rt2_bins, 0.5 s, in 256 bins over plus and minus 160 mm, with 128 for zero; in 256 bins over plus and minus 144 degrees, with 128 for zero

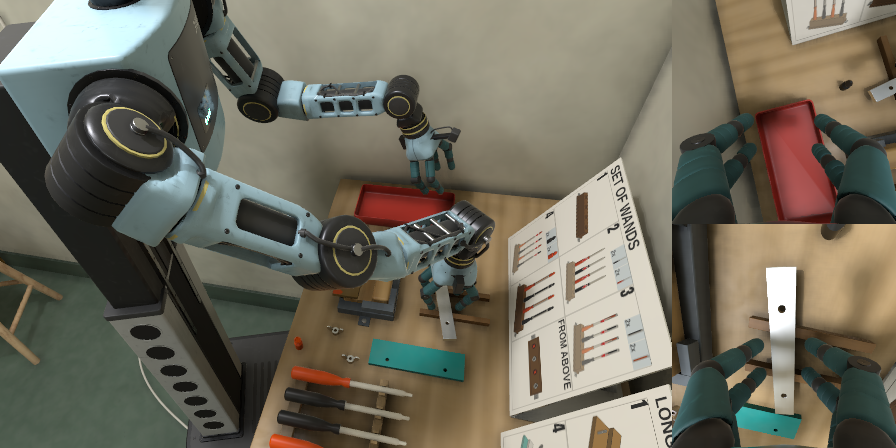R 494 -86 29, -8 1 -100, 99 -12 -8, 42, tips 18 -28 131, 19 29 131, -19 28 131, -19 -28 131. L 536 172 132, 39 -13 -91, -54 -83 -11, 62, tips 19 39 131, 19 -39 131, -19 -39 131, -19 40 131. Base. Camera 276 -602 837, 1 69 -73, 99 -10 -7

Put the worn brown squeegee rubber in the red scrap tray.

0 120 118 176 127 124 112 107 128 118 128 128 134 128 128 137 128 128 119 128 119 123 126 129 128 125 112 128 128 128 128 128 128 128 128 128 128 128 128 128 128 128
